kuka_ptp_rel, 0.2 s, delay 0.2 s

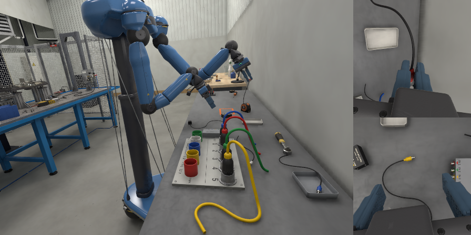R joints -32 -5 130 -13 -97 22, 435 -53 150, 50 4 -87, 9 -100 0, 94. L joints -18 36 97 -3 -103 95, 664 36 275, 48 -10 -87, 86 -17 49, 11. Torso joints 743. Base. Camera 438 -1172 444, -19 93 -31, 98 17 -9

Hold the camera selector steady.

R: PTP_REL {A1 7.58, A2 -3.34, A3 -1.61, A4 2.31, A5 5.99, A6 -3.22}
L: PTP_REL {A1 -3.83, A2 -2.97, A3 5.09, A4 -0.19, A5 -2.76, A6 4.59}
L: GRIP(0.0)
